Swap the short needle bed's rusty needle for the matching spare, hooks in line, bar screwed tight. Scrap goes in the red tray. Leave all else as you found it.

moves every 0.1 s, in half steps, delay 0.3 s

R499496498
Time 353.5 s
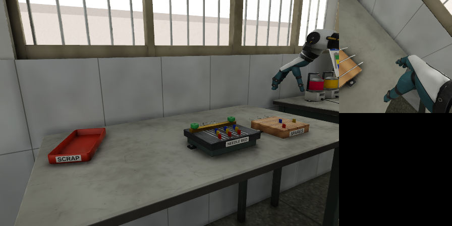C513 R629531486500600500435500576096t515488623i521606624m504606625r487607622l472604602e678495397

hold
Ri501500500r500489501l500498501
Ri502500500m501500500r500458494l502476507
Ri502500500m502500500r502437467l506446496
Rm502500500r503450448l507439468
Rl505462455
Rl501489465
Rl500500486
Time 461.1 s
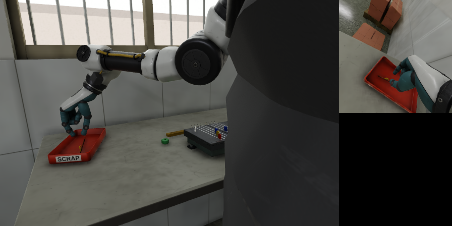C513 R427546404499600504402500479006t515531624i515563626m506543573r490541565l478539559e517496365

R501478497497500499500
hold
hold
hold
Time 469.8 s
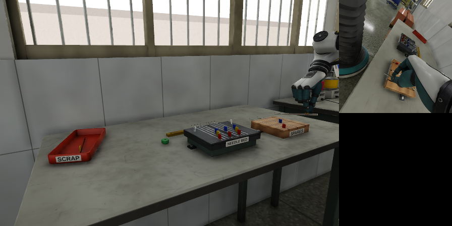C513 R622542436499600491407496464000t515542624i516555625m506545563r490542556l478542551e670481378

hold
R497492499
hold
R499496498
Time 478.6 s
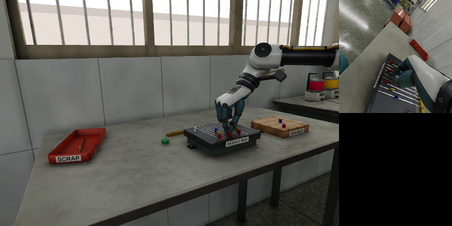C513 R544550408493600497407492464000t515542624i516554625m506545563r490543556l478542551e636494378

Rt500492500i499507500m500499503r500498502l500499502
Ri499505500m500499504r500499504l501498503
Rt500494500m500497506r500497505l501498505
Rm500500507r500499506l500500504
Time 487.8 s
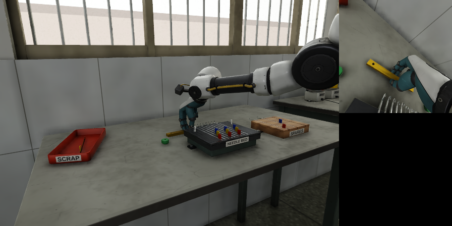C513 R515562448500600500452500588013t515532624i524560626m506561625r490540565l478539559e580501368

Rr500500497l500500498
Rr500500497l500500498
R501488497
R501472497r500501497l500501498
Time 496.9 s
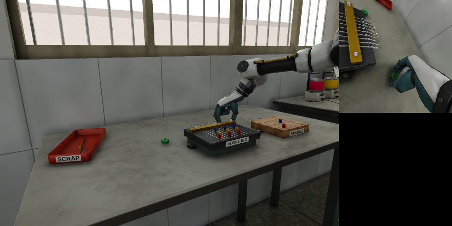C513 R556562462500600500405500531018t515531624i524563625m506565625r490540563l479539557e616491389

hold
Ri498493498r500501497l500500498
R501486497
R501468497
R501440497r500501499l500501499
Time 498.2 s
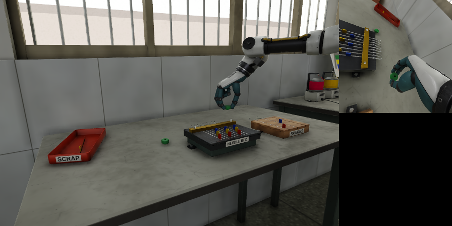C513 R556542456501600501400501504018t515530624i523563625m506564625r490542556l478541551e626482394

R493500430498406501500
R493500438500414500500
R493502447499426498500
R495506462499448498500
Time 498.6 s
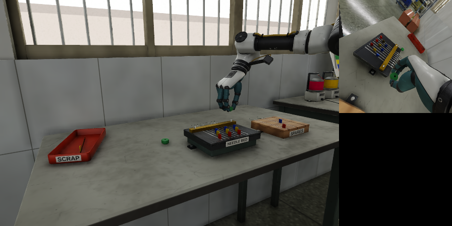C513 R555541444500600501418500443018t515530624i523563625m506564625r490542556l478542551e617484395

R496514477497472499500
R500514488498490501500
R502508495
hold
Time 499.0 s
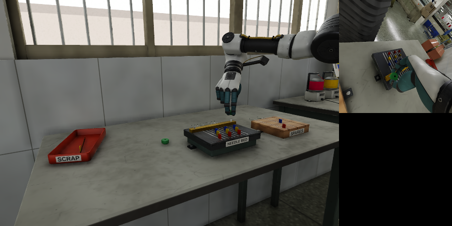C513 R554542434500600501456501410018t515530624i523563625m506564625r490542556l478542551e605487392

hold
hold
R498498497
R496502497
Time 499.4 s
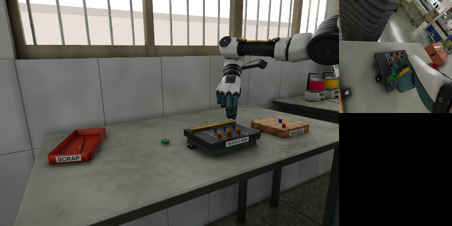C513 R554545433500600500460500408018t515530624i523563625m506564625r490542556l478542551e603488391

R497504499
R499504498
R501504497
R501502497
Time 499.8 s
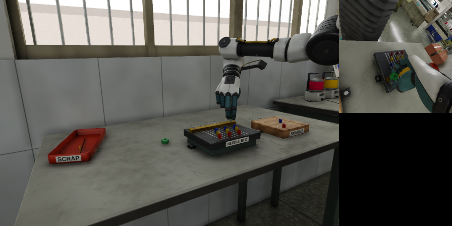C513 R553545433500600500460500408018t515530624i523563625m506564625r490542556l478542551e603488391

R501500497
hold
hold
R500496496502508499500t502517494i499491497m500492497r500501500
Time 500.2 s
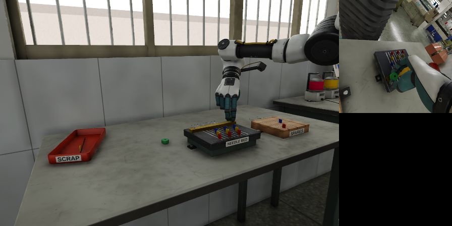C513 R553547433500600500460500408018t515530624i524563625m506564625r490542556l478542551e601488391

R499496494502522499500t502518494
R500496496502546499500
R500496496500568500500m500492497
R501496497501588502500
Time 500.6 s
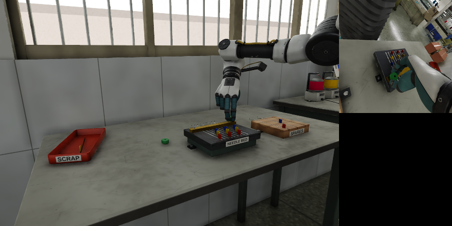C513 R553547433500600500456500410018t515530624i524563625m506564625r490543556l478542551e602488391

R501496497501600502500
R501496497501600502500
R501496497500592500500
R501498497500584500500
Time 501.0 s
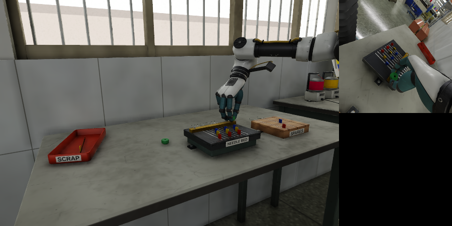C513 R553547433501600501419501442018t515530624i524562625m506564625r490543556l478542551e619488390

R499498498501580502500
R499496498503580501500
R499496498503580501500
R499496498502584499500
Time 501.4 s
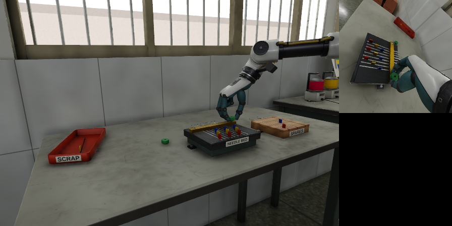C513 R553547433501600500400501501018t514531624i524562625m506564625r490543556l478542551e638485387

R499496498502590499500
R500496500502596499500t505518494i498491497
R500496500502608499500
R500496500502616499500
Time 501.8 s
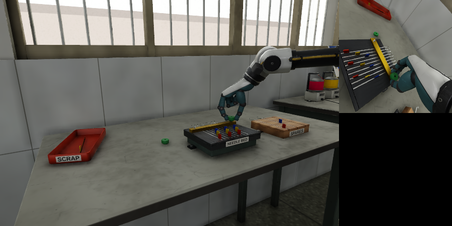C513 R553547432500600500416500555018t514531624i524562625m506565625r490543556l478542551e642491379

R500496500501622497500
R500496500501624497500
R501496497501622497500
R501496497501616497500
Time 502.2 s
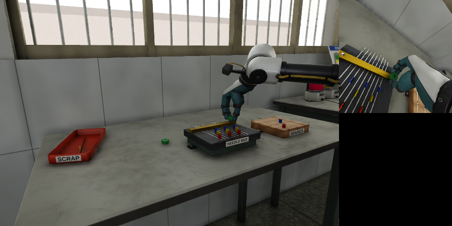C513 R553547433499600500476500597018t516531624i524563625m506564625r490543556l478542551e629506364

R501496497500602496500
R501494497498578497500t501511497i499494498m500495498
R501494497499552498500t500502500i500499500m500499500
R501496497500528500500t500498500i500502500m500502500
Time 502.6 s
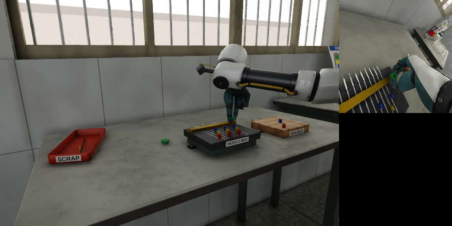C513 R553547433499600501554500584018t517531624i524563625m506564625r490543556l478542551e602511358

R503496496500502500500t500497500i500504500m500504500
R501496497500476500500t500497500i500505500m500504500
R501496497500448500500m500503500
R501496497500424500500t500498500m500502500r500499502l500499501
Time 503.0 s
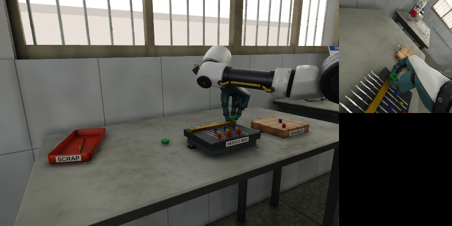C513 R553547433500600500578500562022t516528624i524564625m507565625r490543556l478542551e591508361

R501496497500400500500l500499504
R502496499500386500500t499498500i499501500r500498506l500499503
R501496497500380500500r500499504l501499505
R501496497501380502500
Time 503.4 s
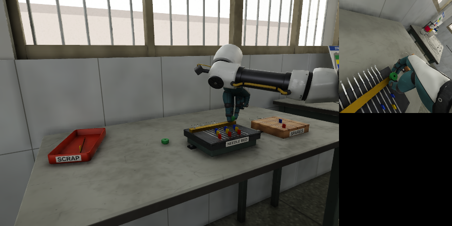C513 R553547433500600500548500588028t516526624i525569625m507569625r490542557l478541551e599511359

R499496498501382502500r500500502l500500503
R498496497501386502500r500500502l500500502
R496496497498392501500r500500502
R498496497498402501500r500500502l501500501
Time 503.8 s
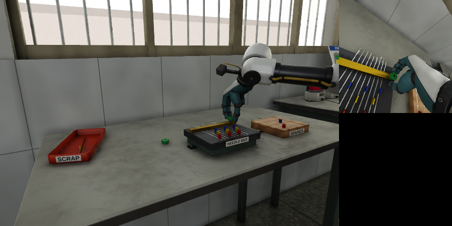C513 R553547433501600500468500595030t515524624i524570625m507569625r490541562l478540557e624508362

R498496501498412501500r500500502l501500501
R500498500498418501500
R498496501498420501500r500499501l500499501
R498496501498420501500
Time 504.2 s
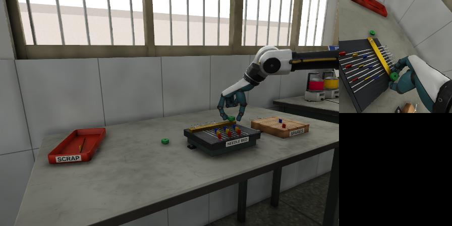C513 R553547432501600501413501549030t515524624i524570625m507570625r490541564l479540558e641493377

R498494501500418500500
R499496498500418500500
R499496498500408500500
R497496499498400501500
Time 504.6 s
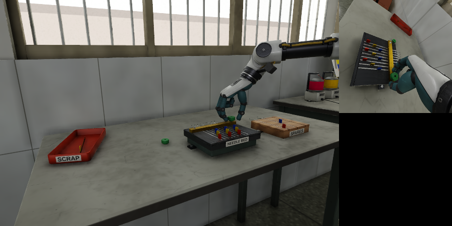C513 R553547433501600500400501495030t515524624i524570625m507570625r490540566l478539560e639485386

R496496497498400501500
R498496497499408498500t500501500i500499500m500499500
R500496496501430497500t500510500i500490500m500495500
R500494496501452497500
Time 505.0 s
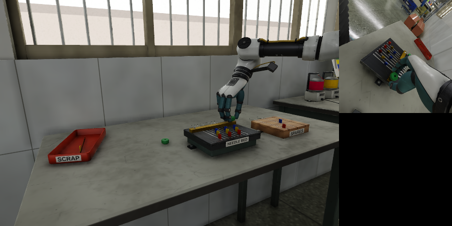C513 R553547433500600501423500436030t515524624i524570625m507570625r490540566l478539560e623488390

R503496496501480497500t500499500i500495500m500495500
R501496497499506498500i500500499m500495500
R503498498502534499500t499504499i500498499m499500500
R503498498502560499500t500513498i499495499m500498499r500500499l501501499
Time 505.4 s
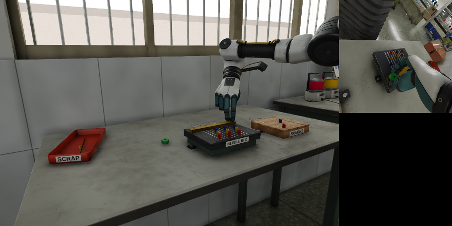C513 R553547433500600500456500410022t515528625i524563626m507566625r490540566l478539560e604489391

R503498498502582499500t501520495i498490498m500494497r500500497l501500497
R502498499500598500500t503522493i498488497m500490496l501500497
R501498497501604502500t504521493i498488496r500500497l501500497
R501496497501596502500r500500497l501500497
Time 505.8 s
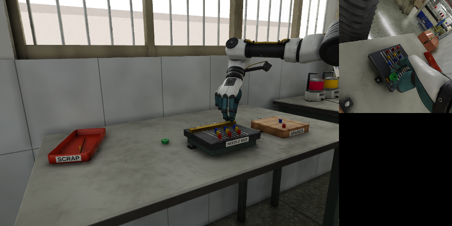C513 R553547433501600500435501424020t514528625i524563625m506564625r490540565l479539559e611489391

R501498497501586502500
R499498498501584502500t505520494r500500497l500500498
R501498497503584501500
R501496497503580501500r500501497l500501498
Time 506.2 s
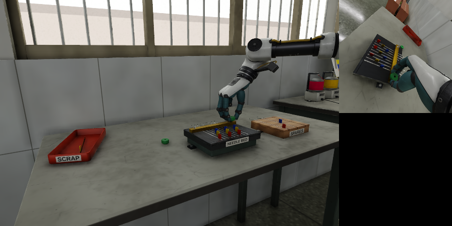C513 R553547433501600500402501480018t513530624i524562626m507564625r490540561l479539555e633485389

R501496497501584502500
R499498498500588500500
R501498497502592499500r500501499l500501499
R501498497502602499500
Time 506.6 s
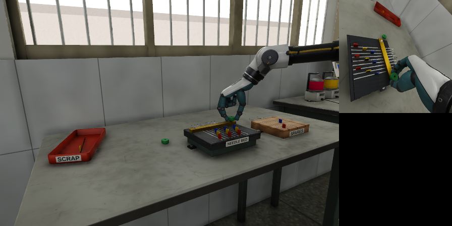C513 R553547433500600500407500536018t514530624i524563626m507564625r490540558l479540553e642487383

R501498497502614499500
R501498497502622499500i498487496r499501499l500501499
R501498497502624499500
R501498497501622497500
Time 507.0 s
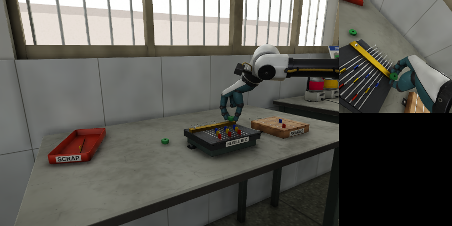C513 R553547433500600500449500586019t515530624i524563626m507564625r490541557l479541552e636500370

R501498497501620497500r500502499
R501496497501606497500
R501496497499588498500t502516496i498489497m499492497r500501500
R501496497500562500500t501506499i499496499m500497499r500499500
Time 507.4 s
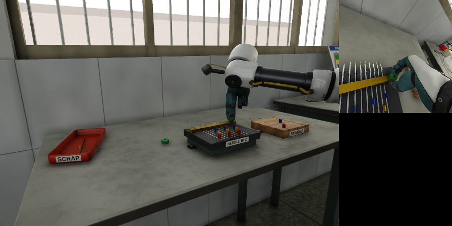C513 R553547433499600500531500595019t516530625i525563626m507564625r490542556l478542551e611511358

R501496497500540500500t500499500i500501500m500501500
R500496496500518500500t500498500i500504500m500503500r500499500
Rt500496500i500505500m500505500
Rt500495500i499508500m500506500r500499504l500499501
